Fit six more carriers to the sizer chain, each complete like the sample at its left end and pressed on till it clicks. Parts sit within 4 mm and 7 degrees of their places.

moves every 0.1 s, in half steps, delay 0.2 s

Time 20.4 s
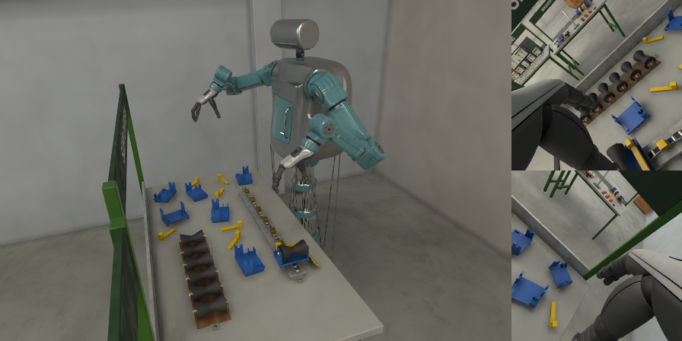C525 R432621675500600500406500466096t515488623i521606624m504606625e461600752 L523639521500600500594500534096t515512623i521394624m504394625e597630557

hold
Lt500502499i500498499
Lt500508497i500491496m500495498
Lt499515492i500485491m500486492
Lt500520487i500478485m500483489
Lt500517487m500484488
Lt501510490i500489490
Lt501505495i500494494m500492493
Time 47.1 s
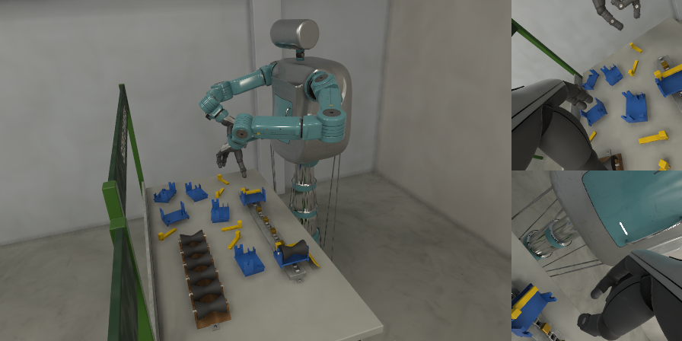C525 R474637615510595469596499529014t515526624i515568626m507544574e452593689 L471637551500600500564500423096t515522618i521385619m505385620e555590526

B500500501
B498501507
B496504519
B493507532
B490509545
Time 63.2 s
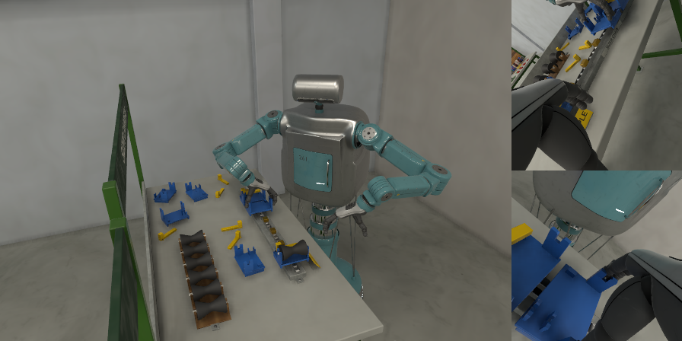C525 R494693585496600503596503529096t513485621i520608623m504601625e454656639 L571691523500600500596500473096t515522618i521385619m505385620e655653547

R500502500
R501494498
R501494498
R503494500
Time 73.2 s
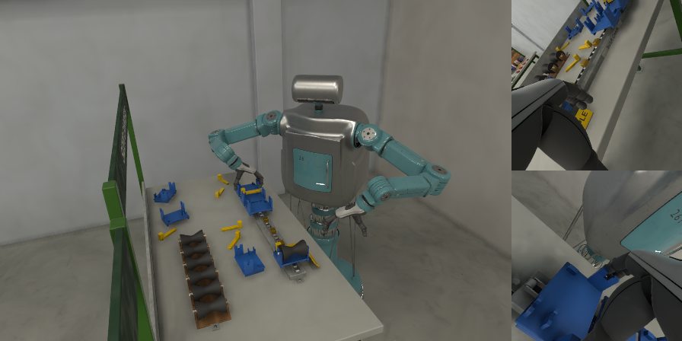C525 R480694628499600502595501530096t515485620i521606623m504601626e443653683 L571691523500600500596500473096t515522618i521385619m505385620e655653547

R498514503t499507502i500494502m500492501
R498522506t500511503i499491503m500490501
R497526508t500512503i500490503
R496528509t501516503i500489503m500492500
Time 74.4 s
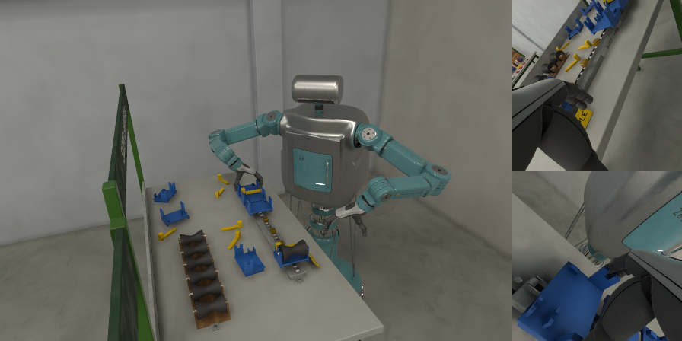C525 R480694628498600502595501530096t515487621i521607623m504602625e443654683 L571691523500600500596500473096t515522618i521385619m505385620e655653547

hold
Rt499512502
hold
R504496501t499506501i500494502m500494500
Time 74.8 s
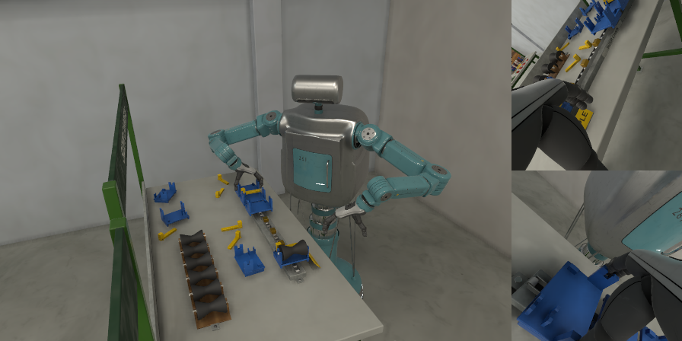C525 R480694627497600502595502530096t516489622i521608622m504604625e443653683 L571691523500600500596500473096t515522618i521385619m505385620e655653547

Rt500501500i500499500m500499500
Rt500499499i500501499m500501500
Rt500499499i500501499m500502500
Rt500498499i500502499m500502500
Rt500498498i500503498m500503499
R502498501t497494497i500505497m500509495
Rt496493496i500504498m500509495
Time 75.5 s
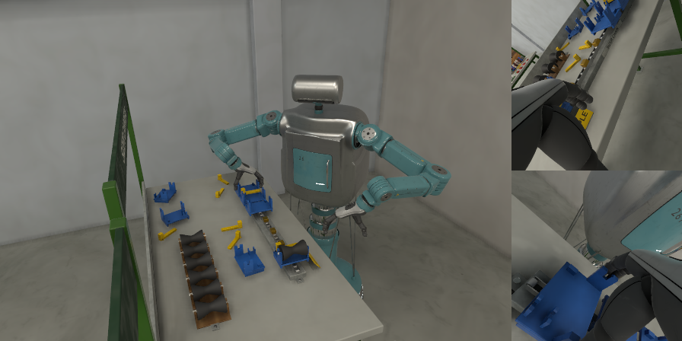C525 R480694628498600502595501530096t516486621i521610621m505606625e443653683 L571691523500600500596500473096t515522618i521385619m505385620e655653547

Rt499494498
Rt501498500
Rt500500501
Rt499501500
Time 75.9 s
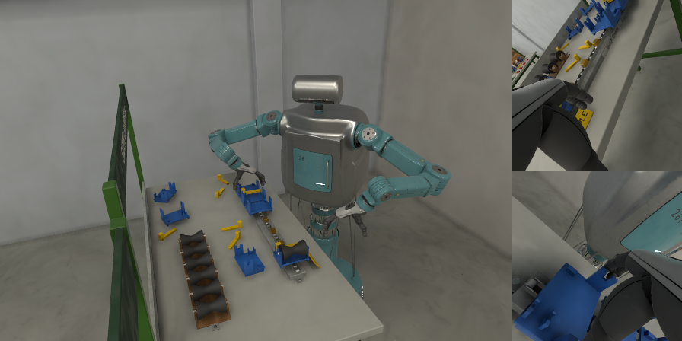C525 R480693628498600502595501530096t513479617i521615618m504615620e443653683 L571691523500600500596500473096t515522618i521385619m505385620e655653547

Rt501500499
hold
Rt501500500
R500494500t502500500 L504496498
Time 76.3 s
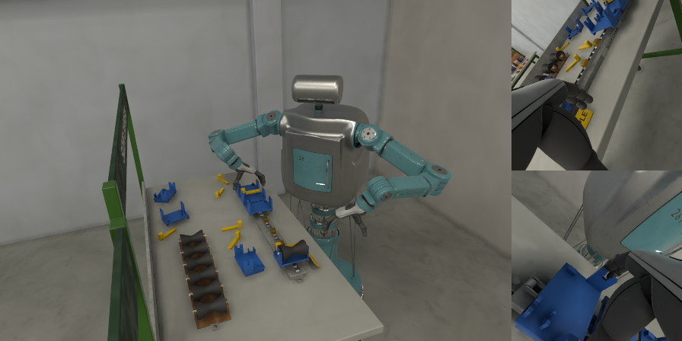C525 R480693628498600502595501530096t514479618i521615618m504615620e443653683 L571691523500600500596500473096t515522618i521385619m505385620e655653547

R498464499t500500501 L518478488
R493434500500504500500 L536458477
R464434506500522500500t499500500 L551440468
R432454512500540500500 L557430462
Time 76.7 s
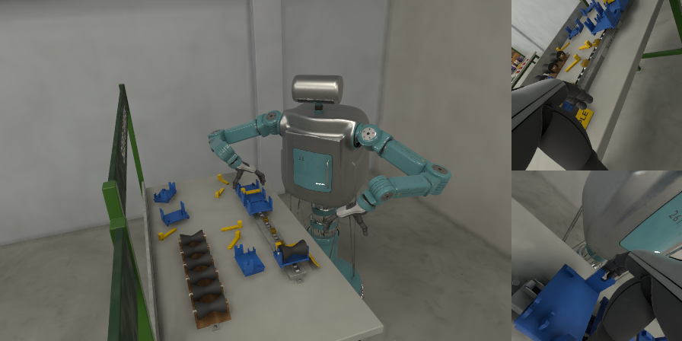C525 R480691628498600502595501530096t516479618i521615618m504615620e443652683 L572690522500600500596500473096t515522618i521385619m505385620e656652547

R408478515498552499500 L560426462
R401494514498558499500 L560430462501500498500
R398500515500560500500 L555438465
R398502515500560500500 L546448471
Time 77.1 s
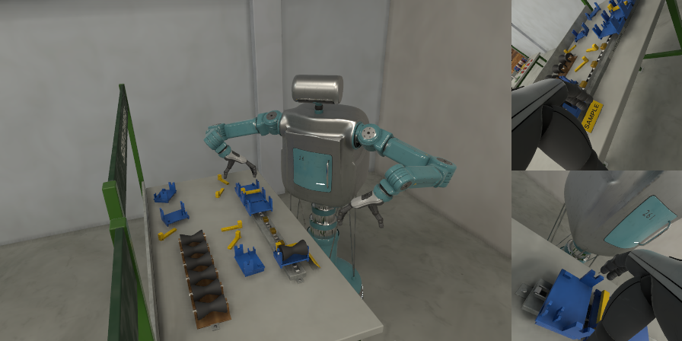C525 R468680630499600502600501506096t515479618i521615618m504616620e442645692 L584676515499600500596500473096t515522618i521385619m505385620e660645548

R398504515499558502500 L526470482
R397506517499558502500 L509490494
R397510517499558502500 L500500500
R398512515499560502500
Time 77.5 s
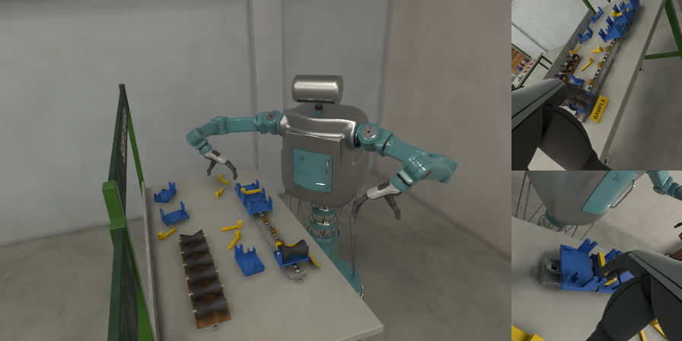C525 R447681633500600501593500463096t515479618i521615618m504616620e445640703 L593665509500600500596500473096t515522618i521385619m505385620e660642547

R399514513500560503500
R399512513500560503500
R398512515499558502500
R398512515499558502500
